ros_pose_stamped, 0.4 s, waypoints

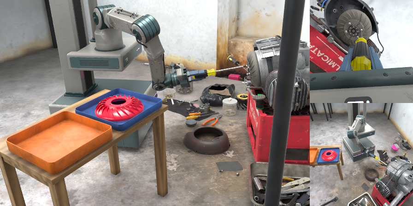R 559 -58 393, 98 13 18, -7 -58 81, 31. Base. Camera 746 -1588 952, -25 87 -42, 97 25 -6
pose: {position: {x: 0.5585, y: -0.0575, z: 0.3934}, orientation: {x: 0.548, y: 0.333, z: 0.702, w: 0.311}}
gripper: {position: 0.0308}
base: {forward: 0.0000, left: 0.0000, turn_left: 0.000}

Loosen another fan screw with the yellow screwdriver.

pose: {position: {x: 0.5521, y: -0.0621, z: 0.3812}, orientation: {x: 0.571, y: 0.289, z: 0.723, w: 0.260}}
gripper: {position: 0.0210}
